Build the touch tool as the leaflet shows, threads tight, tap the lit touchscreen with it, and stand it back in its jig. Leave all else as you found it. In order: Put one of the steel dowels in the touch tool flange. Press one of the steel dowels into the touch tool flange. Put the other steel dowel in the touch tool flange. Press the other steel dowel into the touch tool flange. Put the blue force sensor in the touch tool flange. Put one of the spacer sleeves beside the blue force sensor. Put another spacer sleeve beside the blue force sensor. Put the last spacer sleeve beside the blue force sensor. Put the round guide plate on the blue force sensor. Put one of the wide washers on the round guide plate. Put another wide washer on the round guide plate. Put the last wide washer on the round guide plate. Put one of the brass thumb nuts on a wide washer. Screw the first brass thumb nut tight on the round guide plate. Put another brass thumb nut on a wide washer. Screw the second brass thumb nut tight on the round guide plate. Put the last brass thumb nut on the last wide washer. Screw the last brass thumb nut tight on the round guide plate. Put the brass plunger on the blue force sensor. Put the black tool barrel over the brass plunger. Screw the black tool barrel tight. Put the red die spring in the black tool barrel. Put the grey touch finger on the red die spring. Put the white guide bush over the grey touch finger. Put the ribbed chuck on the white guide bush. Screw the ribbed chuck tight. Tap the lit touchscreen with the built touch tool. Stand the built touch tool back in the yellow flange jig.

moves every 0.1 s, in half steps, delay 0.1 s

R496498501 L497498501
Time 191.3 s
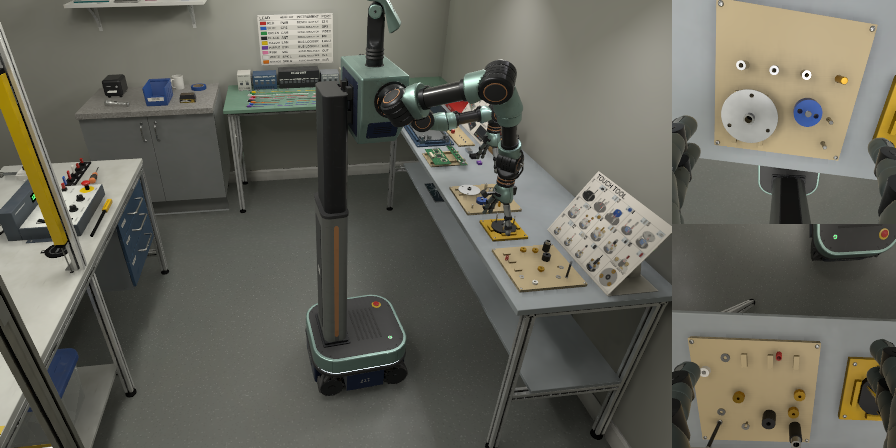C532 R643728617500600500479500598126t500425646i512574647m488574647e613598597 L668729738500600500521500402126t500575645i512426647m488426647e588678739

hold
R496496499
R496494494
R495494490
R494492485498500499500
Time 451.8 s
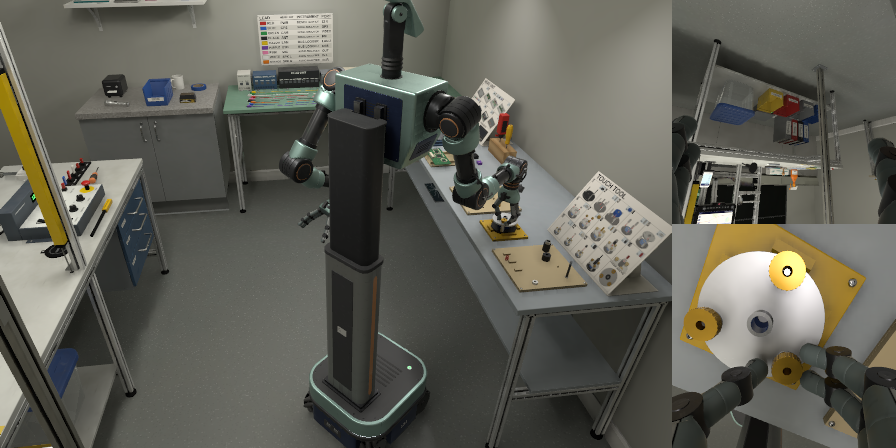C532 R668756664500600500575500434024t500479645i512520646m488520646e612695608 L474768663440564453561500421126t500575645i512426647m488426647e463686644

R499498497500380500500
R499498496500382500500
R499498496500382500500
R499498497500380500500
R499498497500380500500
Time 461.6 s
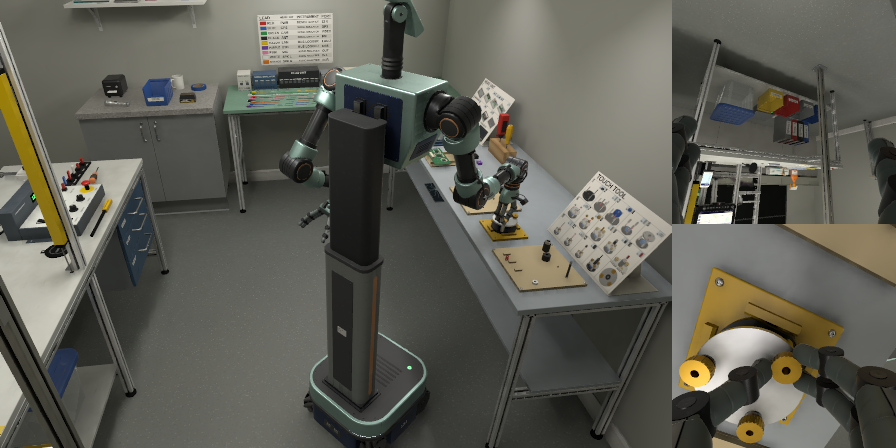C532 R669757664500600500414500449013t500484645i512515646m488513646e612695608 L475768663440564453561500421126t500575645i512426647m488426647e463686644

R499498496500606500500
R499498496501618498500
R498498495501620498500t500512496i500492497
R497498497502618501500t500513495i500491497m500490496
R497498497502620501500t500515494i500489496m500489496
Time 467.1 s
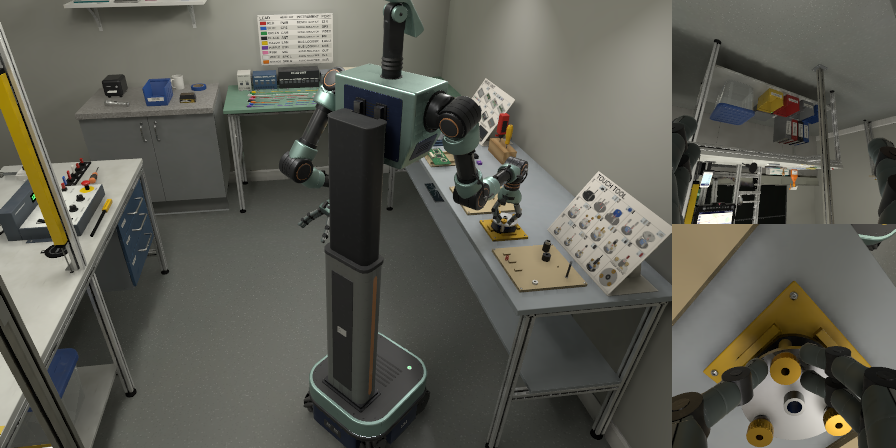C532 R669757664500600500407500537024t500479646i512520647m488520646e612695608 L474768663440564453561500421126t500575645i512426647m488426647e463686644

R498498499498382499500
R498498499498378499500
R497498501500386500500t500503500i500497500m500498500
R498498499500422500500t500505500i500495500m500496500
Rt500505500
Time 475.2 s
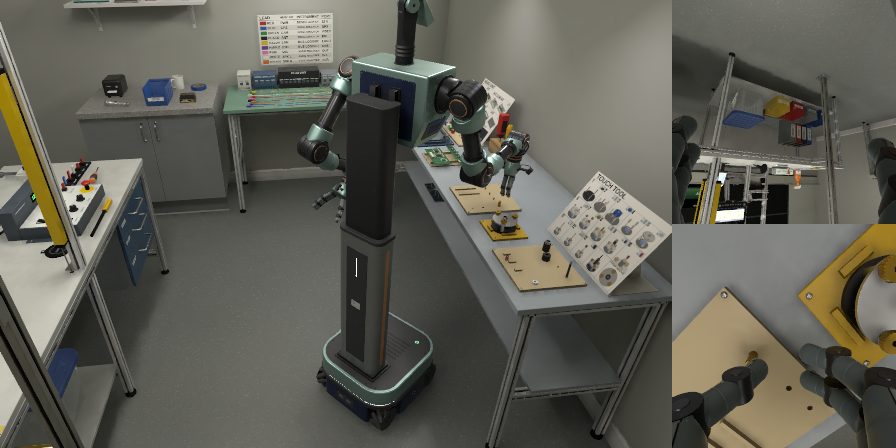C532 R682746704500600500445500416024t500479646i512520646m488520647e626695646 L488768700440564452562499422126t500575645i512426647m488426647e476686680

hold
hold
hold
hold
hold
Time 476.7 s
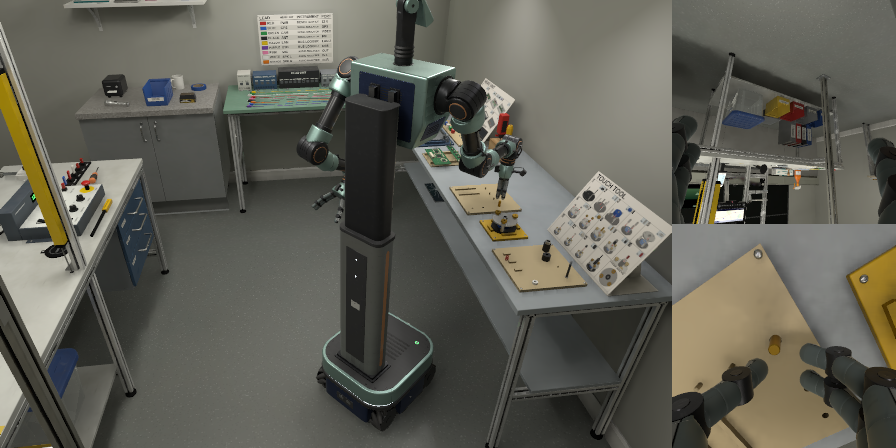C532 R680758718499600499465499406024t500479646i512520646m488520647e628689659 L488768700440564452562499422126t500575645i512426647m488426647e476686680

R500510500
R498502499
hold
hold
R498512499502498501500
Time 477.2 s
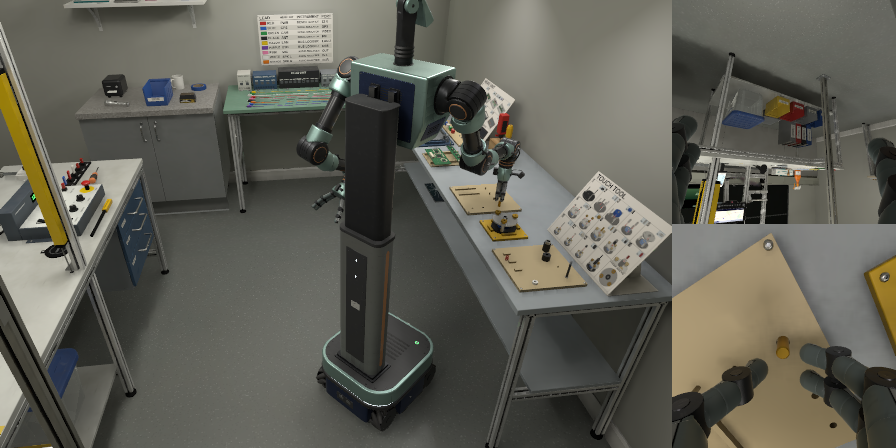C532 R680760718500600500466500406024t500479646i512520646m488520647e628688660 L488768699440564452562500422126t500575645i512426647m488426647e476686680

R498524499
R499526497
R499518497
hold
hold
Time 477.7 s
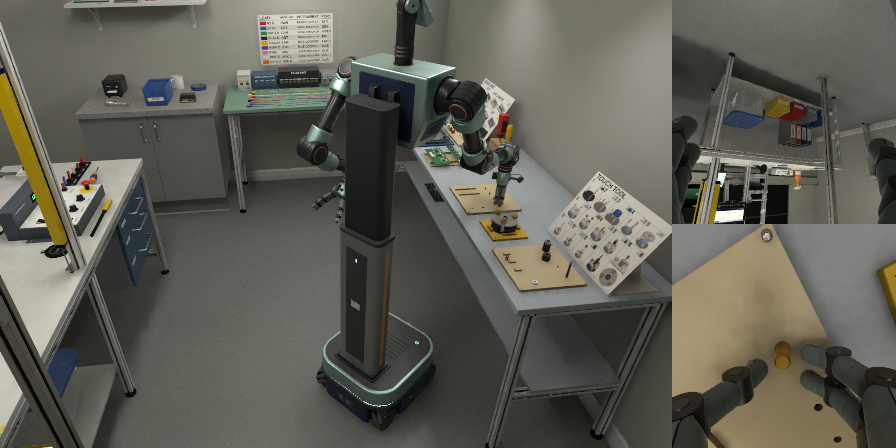C532 R680766718500600500467500406024t500479646i512520646m488520647e629688660 L488768699440564452562500422126t500575645i512426647m488426647e476686680

hold
Rt500505500i500496500m500495500
Rt500506500
Rt500506500i500496501m500494500
Rt500506500i500496500m500494500
Rt500506500i500495500m500494500
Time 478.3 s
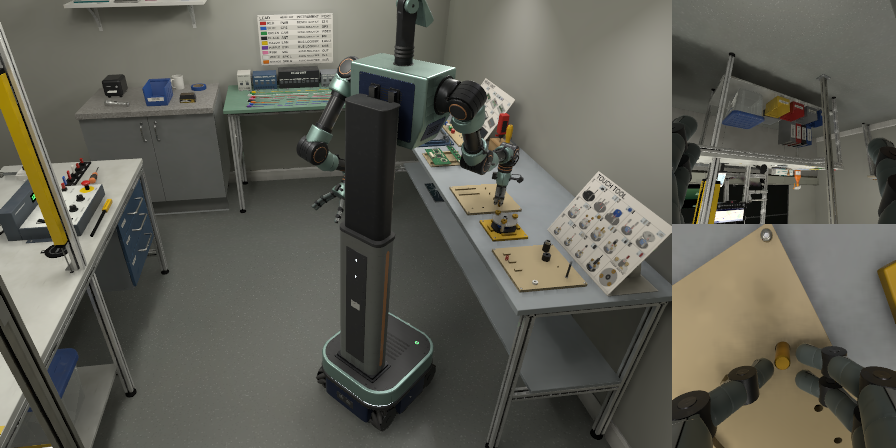C532 R680765718500600500467500406014t500485646i512516647m488515647e629688660 L488768699440564452562500422126t500575645i512426647m488426647e476686680

Rt500506500i500494500m500494500
Rt500506500i500495500m500494500
Rt500501500i500499500m500494500
Rt500503499i500497499m500498499
R498500499t500506497i500494498m500497498
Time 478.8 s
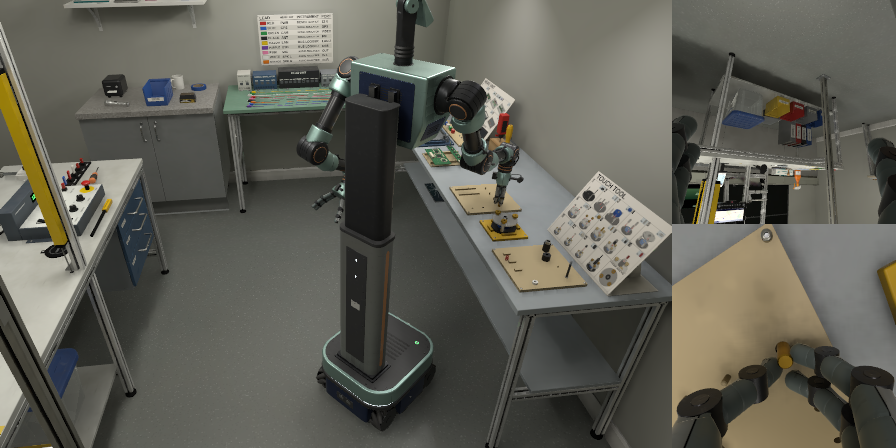C532 R680765718500600500467500406003t500490646i512513647m488506647e629688660 L488768699440564452562500422126t500575645i512426647m488426647e476686680

hold
Rt500507497i500493497m500498499
Rt500506498
hold
Rt500505498
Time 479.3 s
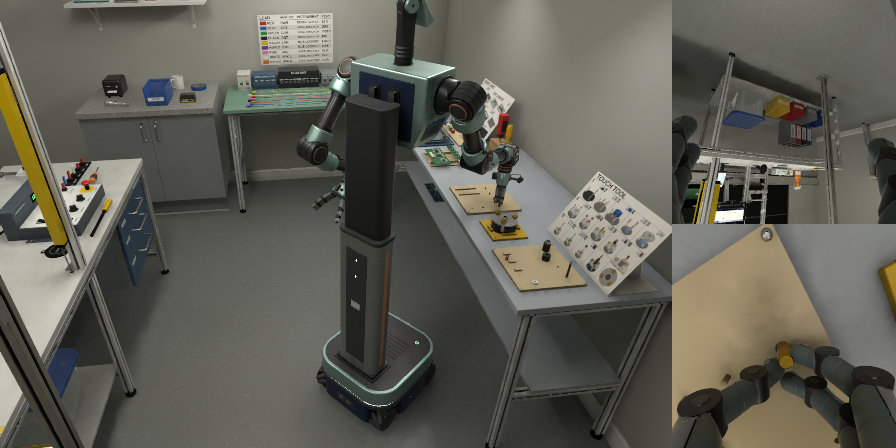C532 R680766719500600500467500406000t500492645i512513647m488504645e629688660 L488768699440564452562500422126t500575645i512426647m488426647e476686680

R501496498
R501486498
R499472496
R496462482
R490458461498500499500
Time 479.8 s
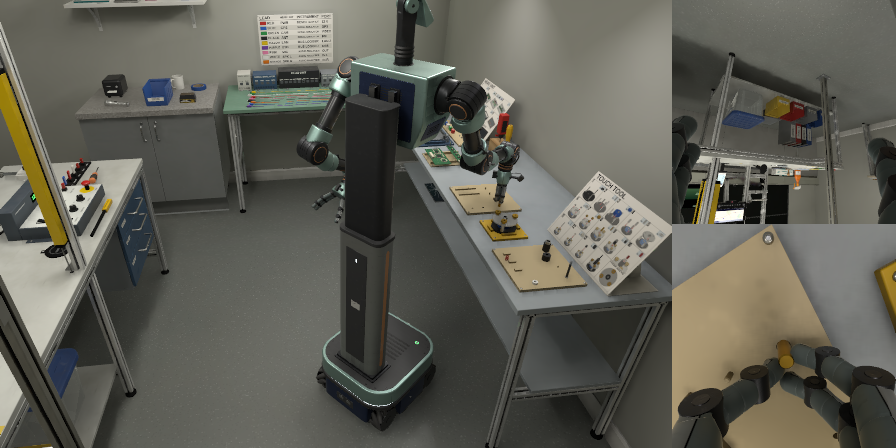C532 R680762718500600501467501406000t500492646i512513647m488504645e627689658 L488768700440564452562500422126t500575645i512426647m488426647e476686680

R482456428496500501500
R477454401494500500500
R475456381492500499500
R474460374492500499500
R475468381492500499500
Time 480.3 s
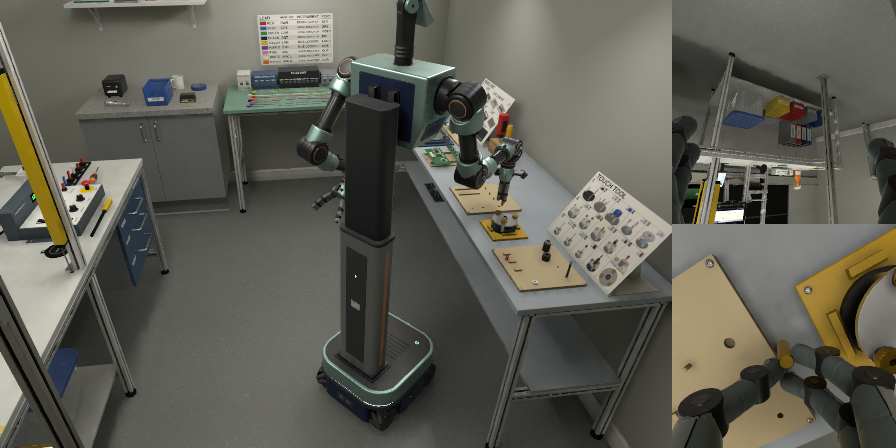C532 R675751696501600496466497406000t500492646i512513647m488504645e619698638 L488768699440564452562500422126t500575645i512426647m488426647e476686680

R478478399494500500500
R483488422494500500500
R488496449
R493502470
R496506482
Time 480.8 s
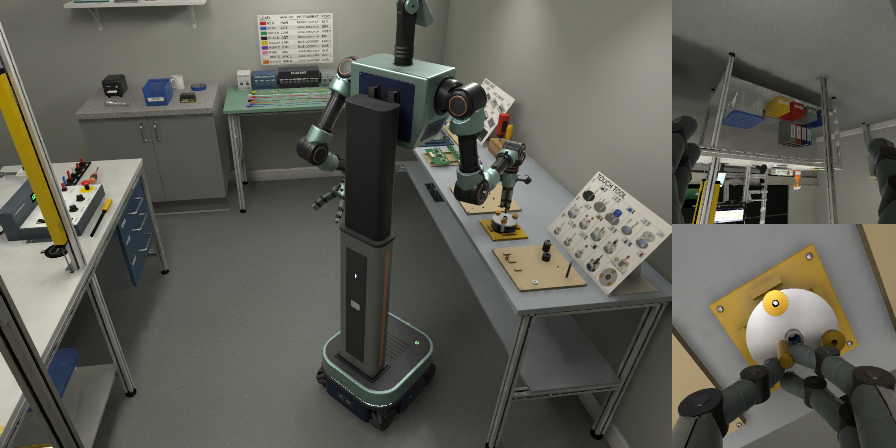C532 R671747675502600492466493406000t500492646i512513647m488504645e617700621 L488768699440564452562500422126t500575645i512426647m488426647e476686681

R498506493497500501500
hold
hold
hold
hold
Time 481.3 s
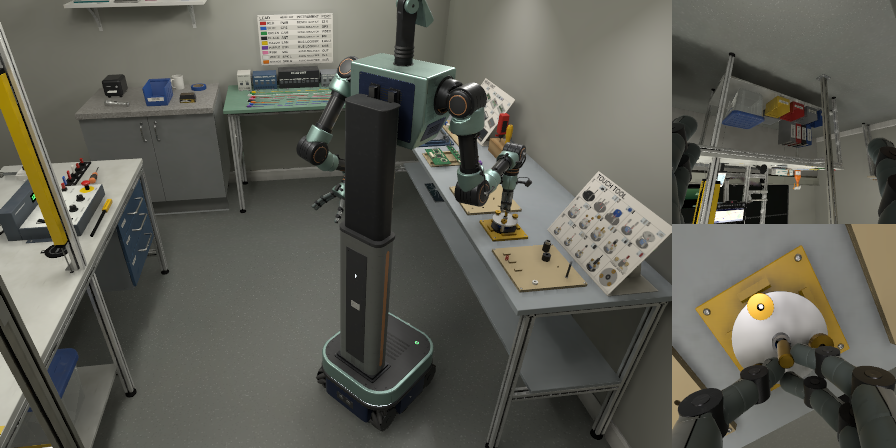C532 R671748674501600491466492406000t500492646i512513647m488504645e617700621 L488768699440564452562500422126t500575645i512426647m488426647e476686681

R500502500502502501500
R500506500504502501500
R501510498
R499514497i500492497
R498520499
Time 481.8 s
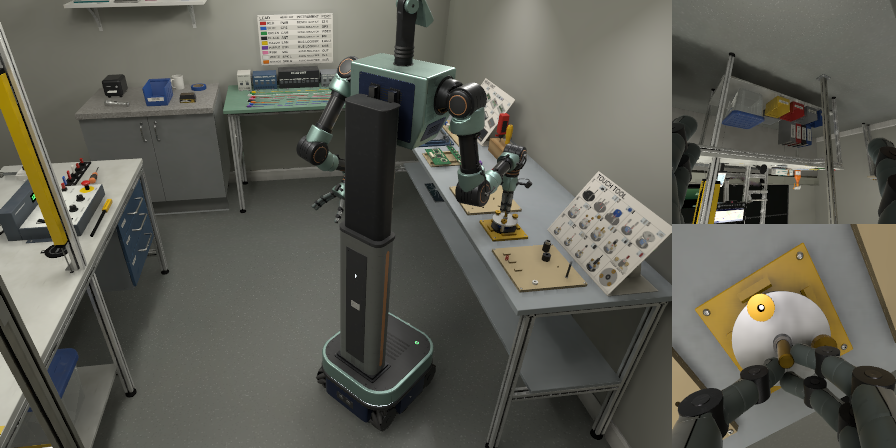C532 R671751674501600492466493406000t500492646i512513647m488504645e617700620 L488768699440564452562500422126t500575645i512426647m488426647e476686681

R498524499
R498520499
R500512500
R500504500
hold
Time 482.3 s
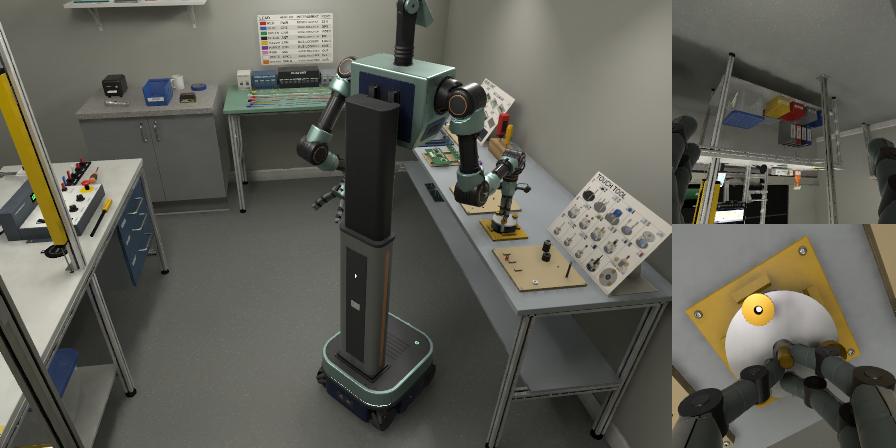C532 R671755674501600492466493406000t500492646i512513647m488504645e616700621 L488768699440564452562500422126t500575645i512426647m488426647e476686681

hold
Rt500502499i500496499
Rt500499500i500499500
Rt500499500i500502500m500502500
Rt500498500i500503500m500503500
Rt500497499i500504499m500505500
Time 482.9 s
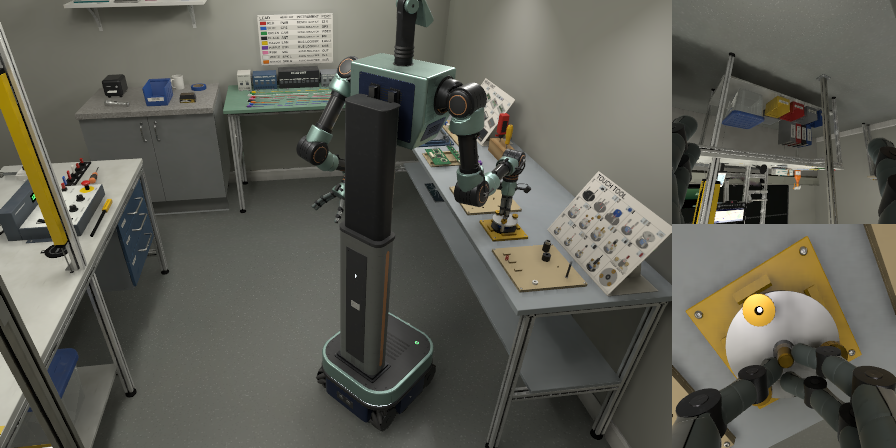C532 R671755674501600493466493406003t500490646i512515647m488505645e616700621 L488768699440564452562500422126t500575645i512426647m488426647e476686681

Rt500492500i500506500m500509501
Rt500493500i500503500m500509501
Ri500499500m500507501
Rm500504501
hold
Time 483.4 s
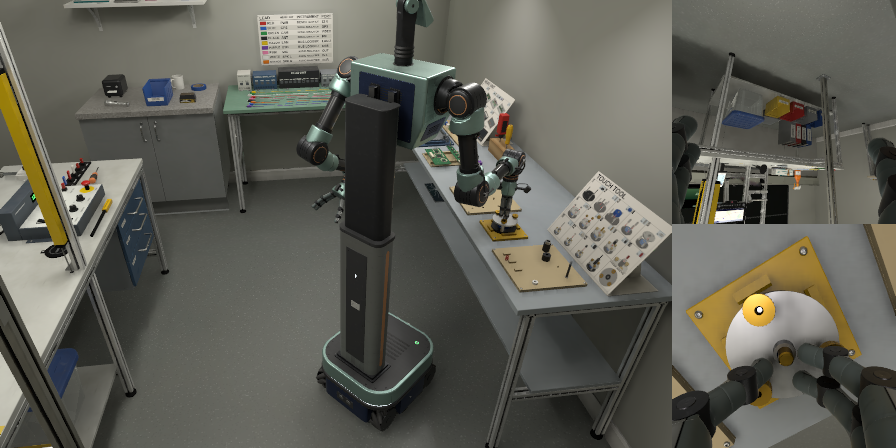C532 R671755674501600493466493406016t500483646i512517647m488515646e616700621 L488768699440564452562500422126t500575645i512426647m488426647e476686681

R499494497t500492500i500507500m500509501
R499482497500498500500t500490500i500510500m500511500
R508476488500480500500
R521476469502452501500
R533484452501426503500
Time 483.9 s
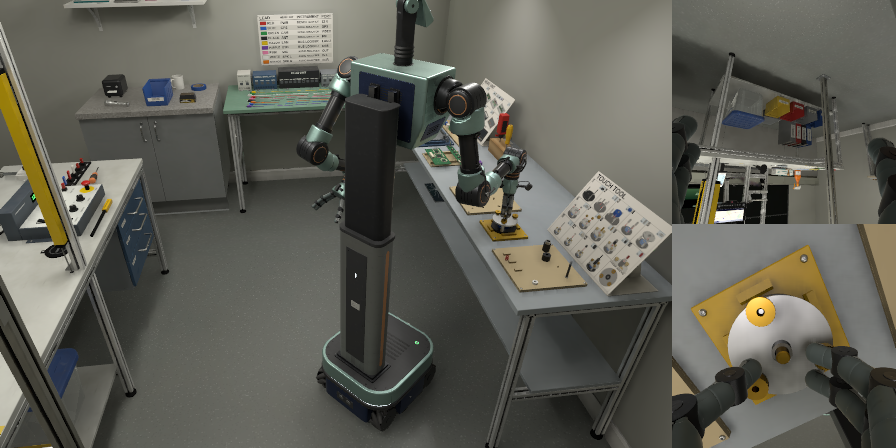C532 R673751671502600493481493402036t500473646i512526647m488525647e619699617 L488768700440564452562499422126t500575645i512426647m488426647e476686681

R541490442501412503500
R543496437502402501500
R545500437502400501500
R542502438499402502500
R542502438499402502500
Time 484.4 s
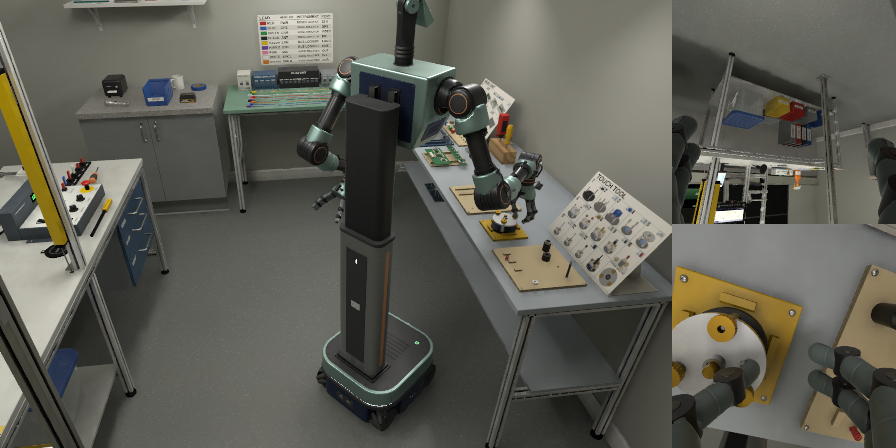C532 R684750656505600496561494421037t500473646i512527647m488526647e630691598 L488768699440564452562500422126t500575645i512426647m488426647e476686681

R542504438499402502500
R544508439499402502500
R544510439499402502500
R544512439499402502500
R540512444500410500500
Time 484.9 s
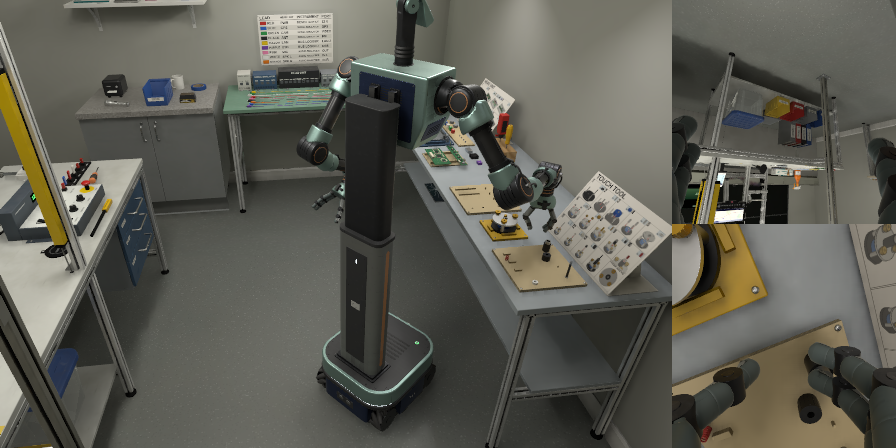C532 R696753640504600500600496497037t500473646i512527647m488526647e640679584 L488768699440564452562500422126t500575645i512426647m488426647e476686681

R532514456500428500500
R521514469498446499500
R512512485498468499500
R505508493498484499500
hold
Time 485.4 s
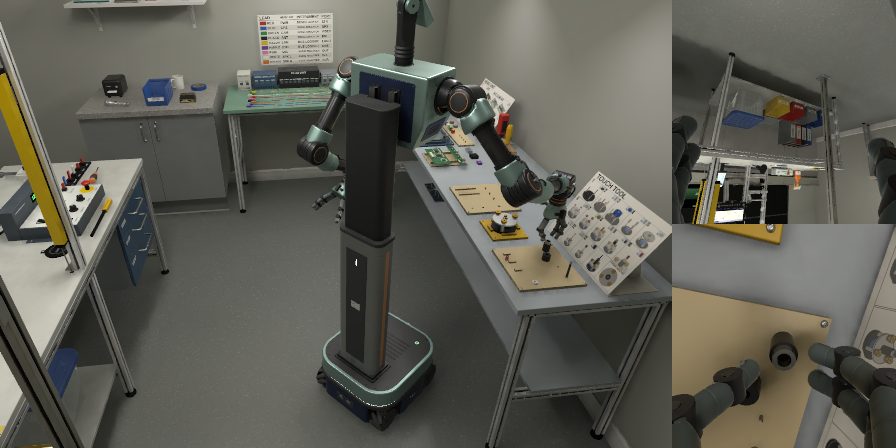C532 R702756633504600501592496538037t500473646i512527647m488526647e642676583 L488768699440565452562500422126t500575645i512426647m488426647e476686681

R498500499500500500500
hold
R498498499
R498506499
R498524499501500503500
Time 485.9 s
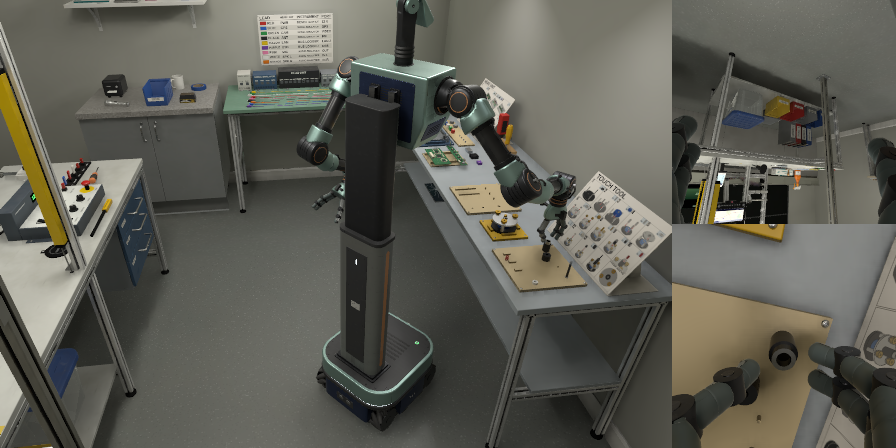C532 R702757633504600501592496538037t500473646i512527647m488526647e642677583 L488768699440565452562500422126t500575645i512426647m488426647e476686681

R497536501
R497534501
R497522501
R498510499
hold
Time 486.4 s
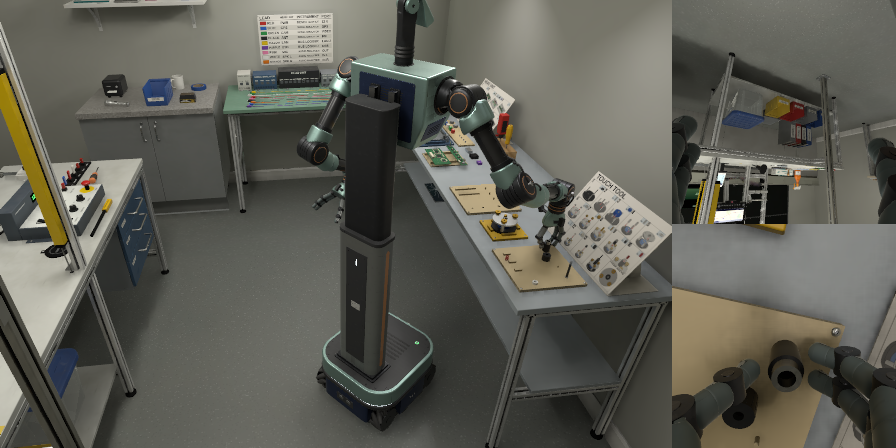C532 R702764633502600501593498538037t500473646i512527647m488526647e640681587 L488768699440565452562500422126t500575645i512426647m488426647e476686681

hold
Rt500506500i500494500m500495500
hold
Ri500494500m500495500
Rt500506500i500494500m500495500
Rt500505500i500494500m500495500
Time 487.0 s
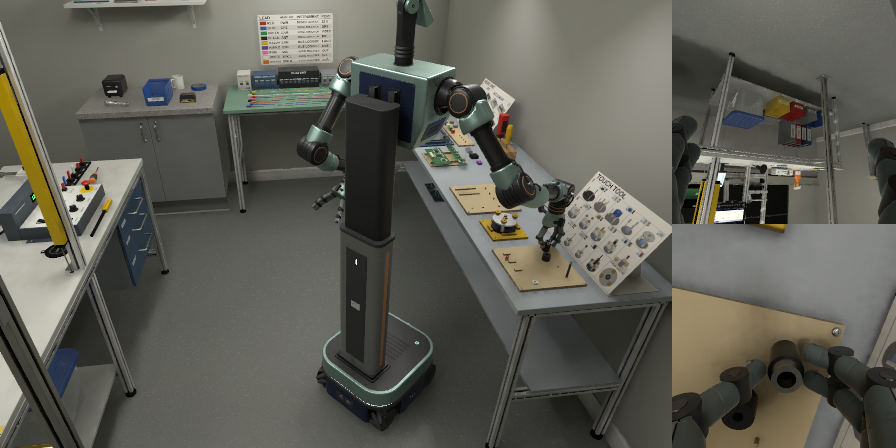C532 R702764633502600501592497538026t500478646i512521647m488521647e640681587 L488768699440564452562500422126t500575645i512426647m488426647e476686681

Rt500505500i500494500m500495500
Rt500501500i500499500m500495500
Rt500504498i500496498m500498499
Rt500511496i500492497m500494498
Rt500516493i500488495m500490496
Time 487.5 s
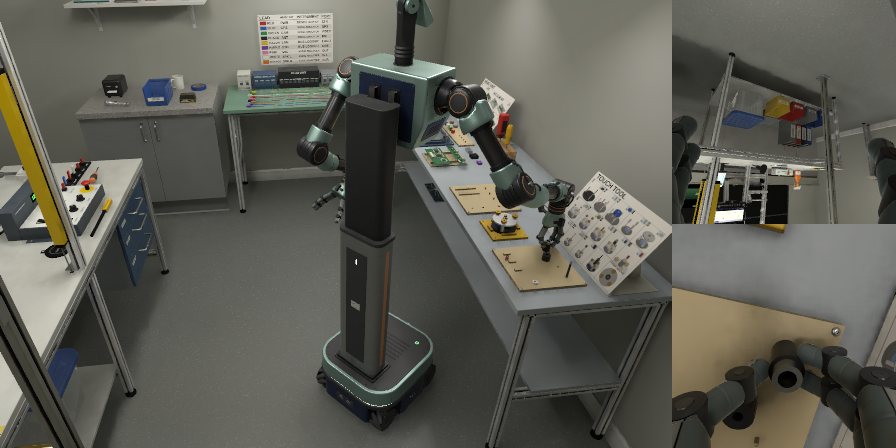C532 R702764633502600501592497538020t500481646i512518647m488518647e640681587 L488768699440565452562500422126t500575645i512426647m488426647e476686681

Rt500515494
Ri500488496m500489496
hold
Rt500515494i500487496
hold
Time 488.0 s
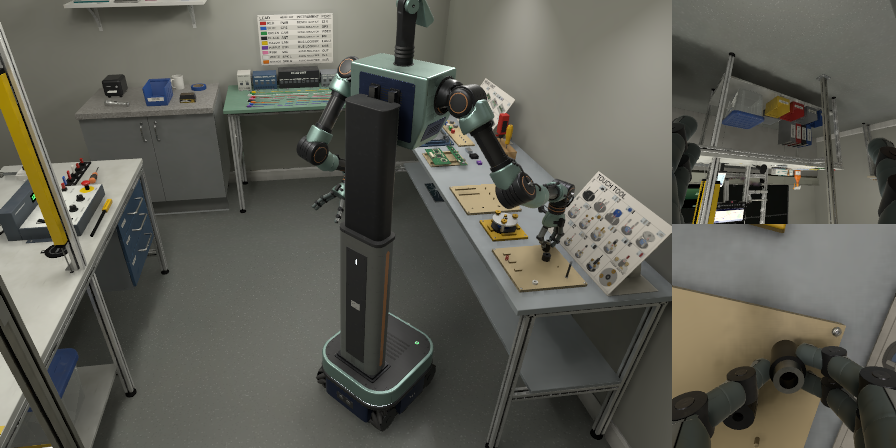C532 R702764633502600501592497538017t500483645i512517647m488517646e640681587 L488768699440564452562500422126t500575645i512426647m488426647e476686681

hold
hold
R499496504
Ri500487495m500488496
hold
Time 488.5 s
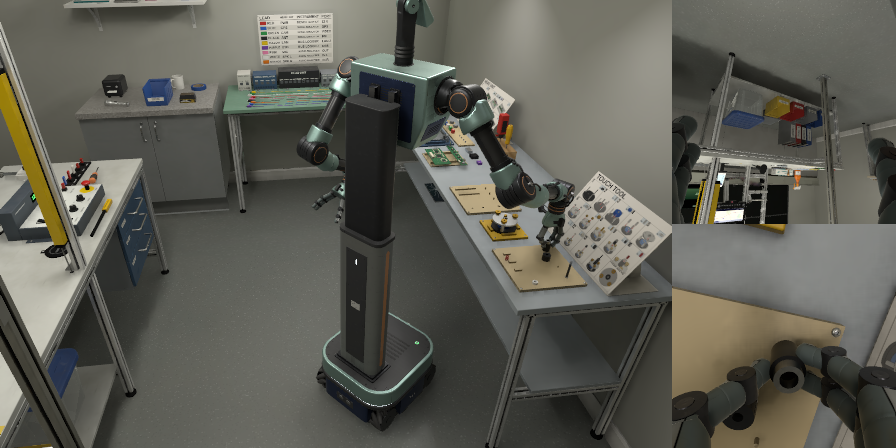C532 R702764633502600501592497538017t500483645i512517647m488517646e640681587 L488768699440564452562500422126t500575645i512426647m488426647e476686681

Rt500516494
hold
hold
R497488501500496500500
R494476504500488500500
R486468516498462499500
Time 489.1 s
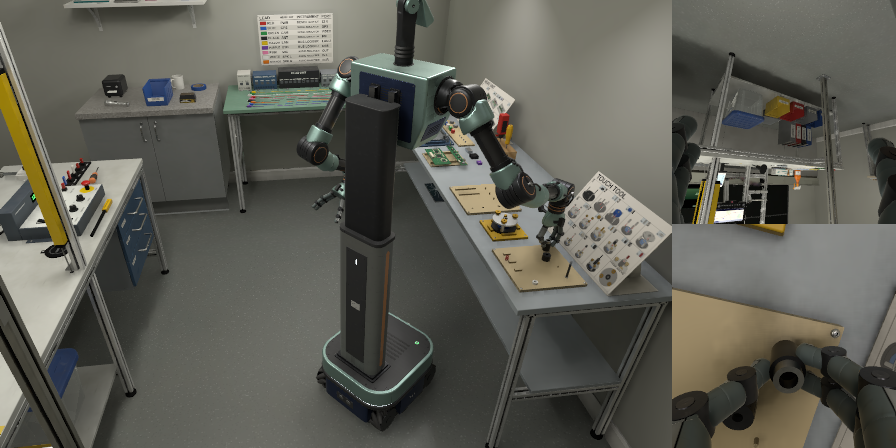C532 R702763633502600502592497540017t500483645i512517647m488517646e640680586 L488768699440564452562500422126t500575645i512426647m488426647e476686681

R478468528498434499500
R473472535500414500500
R470474538500406500500
R470476538500404500500
R472476539500406500500
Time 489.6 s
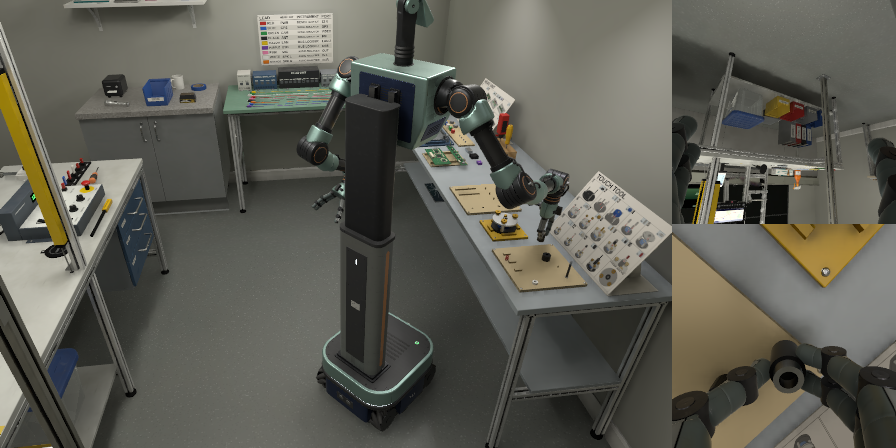C532 R696756641502600502548497587017t500483645i512517647m488517646e639681586 L488768699440564452562500422126t500575645i512426647m488426647e476686681

R472478539500404500500
R472480539500406500500
R470480538498404499500
R470480538498406499500
R471480541500402500500
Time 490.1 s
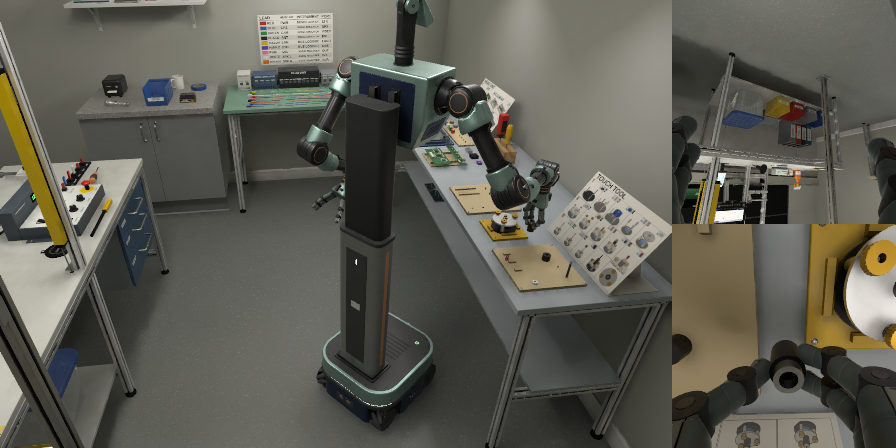C532 R689751651500600502466498594017t500483645i512517647m488517646e636686591 L488768699440565452562500422126t500575645i512426647m488426647e476686681

R472482539500402500500
R472484539500404500500
R472484539500406500500
R472486539498406499500
R470488538498406499500
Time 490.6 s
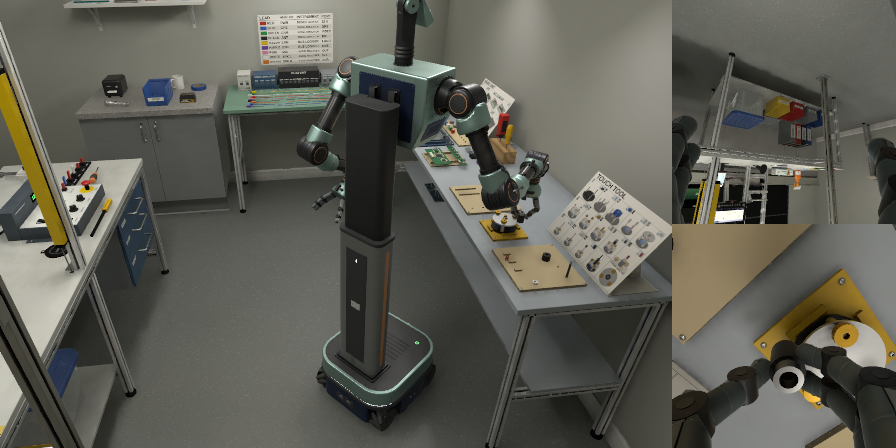C532 R681747661498600501407498536017t500483645i512517647m488517646e631692600 L488768699440565452562500422126t500575645i512426647m488426647e476686680

R469488540500404500500
R472490537500406500500
R473492535501410498500
R476496532501422498500
R482502521500446500500
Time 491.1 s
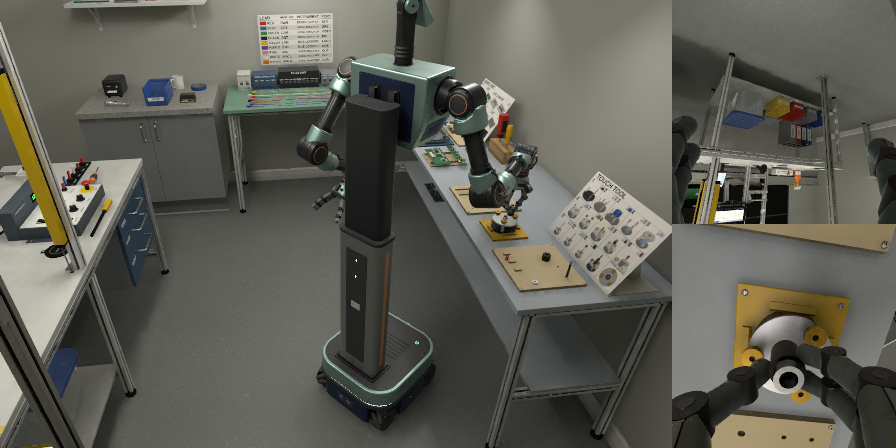C532 R674745670499600500410499456017t500483645i512517647m488517646e623697612 L488768699440564452562500422126t500575645i512426647m488426647e476686680

R490504511500468500500
R497504503500486500500
hold
hold
R498498499500500500500
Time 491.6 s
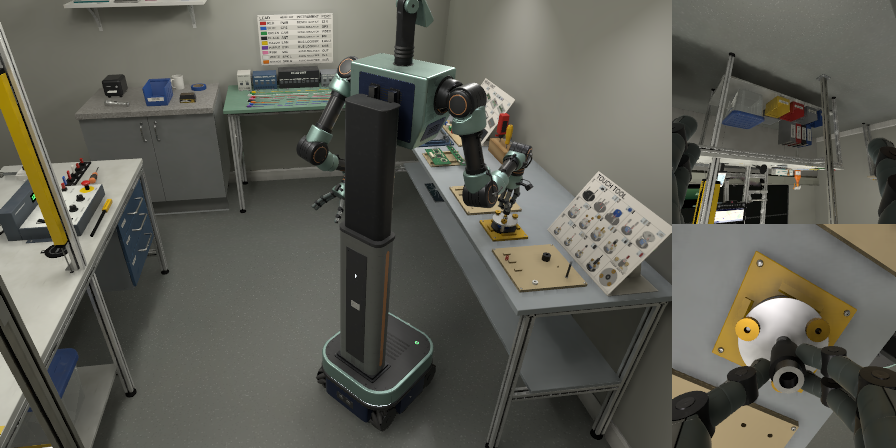C532 R673746673499600499421499439017t500483645i512517647m488517646e622698614 L488768699440564452562500422126t500575645i512426647m488426647e476686681

hold
R499502504497498501500
R500506506495498502500
R501506504497498503500
R500504500
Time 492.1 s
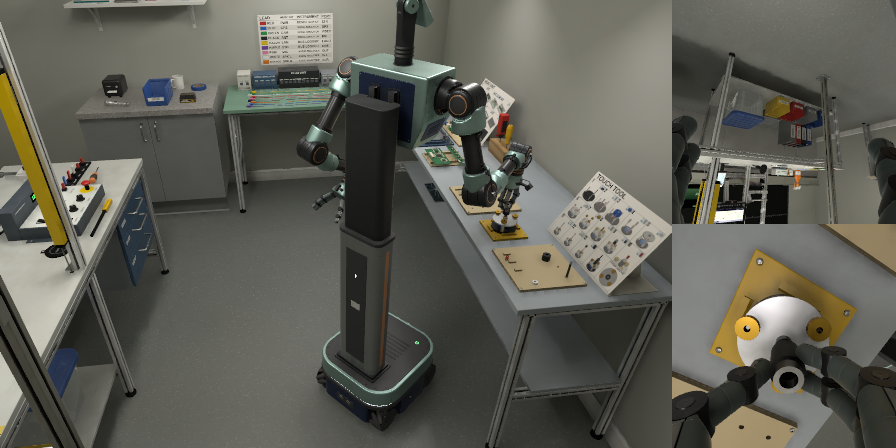C532 R673747674497600497422496438017t500483645i512517647m488517646e622698617 L488768699440564452562500422126t500575645i512426647m488426647e476686681

R501508498
R499512497
R498514499
R498512499
R498512499
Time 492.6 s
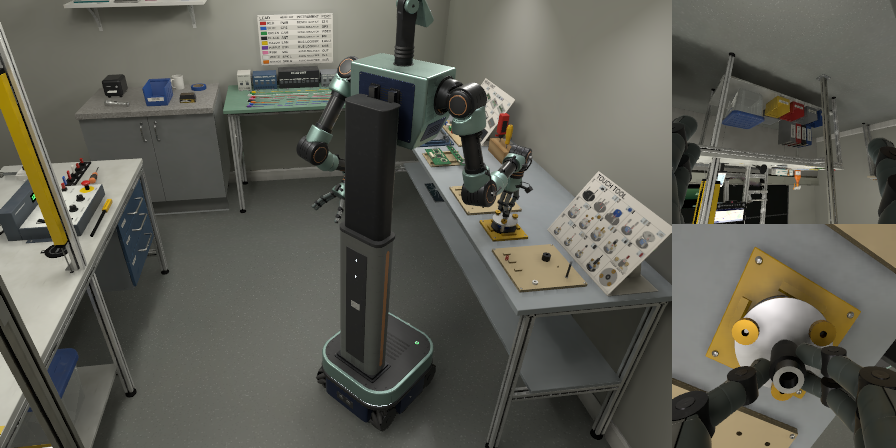C532 R673750673497600497422496438017t500483645i512517647m488517646e621699617 L488768699440565452562500422126t500575645i512426647m488426647e476686681

R498510499
R498506499
hold
hold
R501500498500548500500
R501500498500596500500
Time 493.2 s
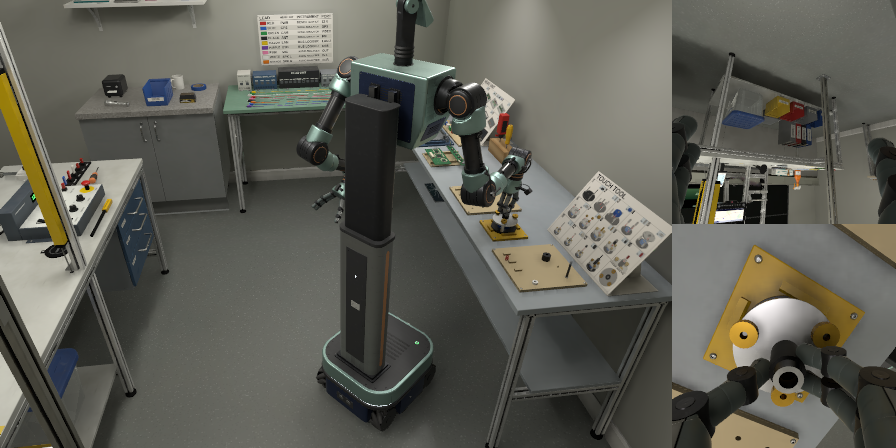C532 R673752673497600497421496439017t500483645i512517647m488517646e621699617 L488768699440564452562500422126t500575645i512426647m488426647e476686681

R499500496500620500500i500487495m500487495
R499500496502620501500
R499500496502618501500
R498500495502620501500
R497500497500620500500
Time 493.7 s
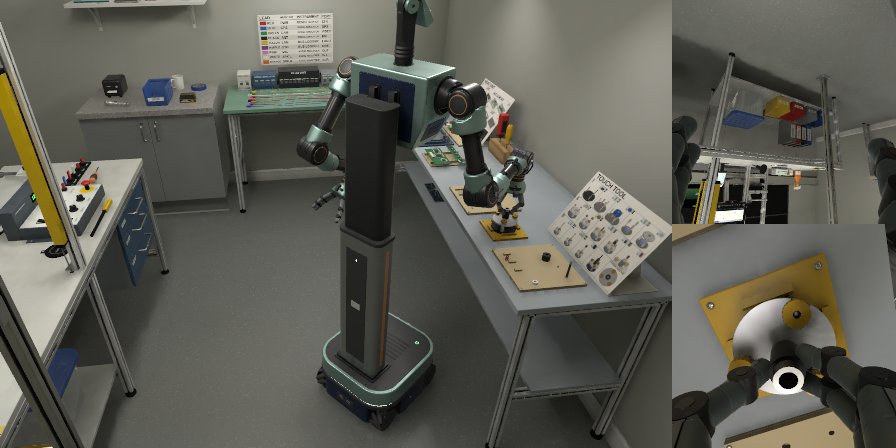C532 R673752673496600502408496538017t500483645i512517647m488517646e622698612 L488768699440564452562500422126t500575645i512426647m488426647e476686681

R497500497501620503500
R495500496501620503500
R495498496502620501500
R494498498500620500500
R494500500500620500500
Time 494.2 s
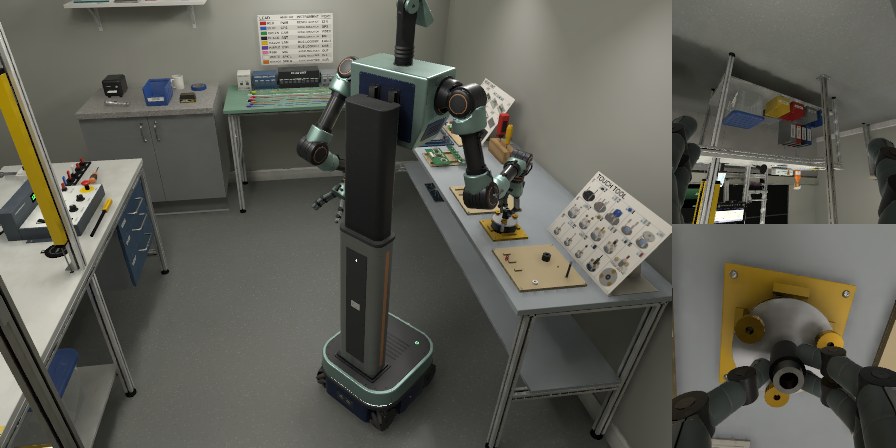C532 R673752672500600505488495599017t500483645i512517647m488517646e620698610 L488768699440564452562500422126t500575645i512426647m488426647e476686681

R494500500502620501500
R494498500502618501500
R496498501502618501500
R495500502502620501500
R495498502502620501500
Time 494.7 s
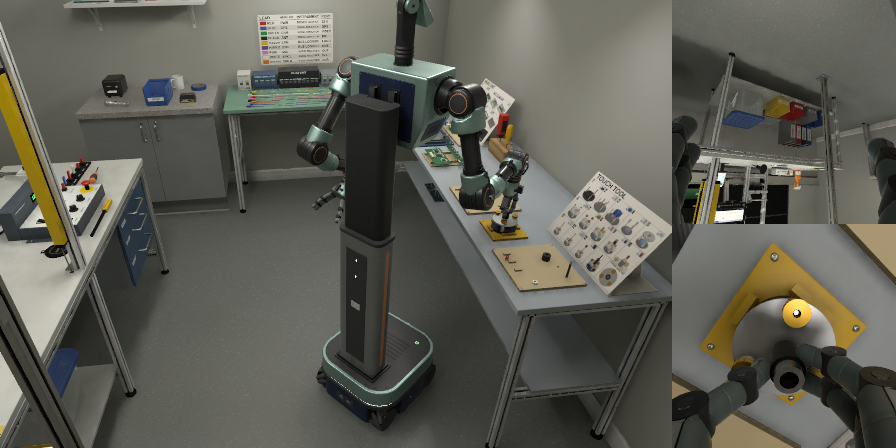C532 R672752672504600504581494559017t500483645i512517647m488517646e617699611 L488768699440564452562500422126t500575645i512426647m488426647e476686681

R497498503502624501500
R499498504500624500500
R499498504500622500500
R499498504502622501500
R501498503502618501500
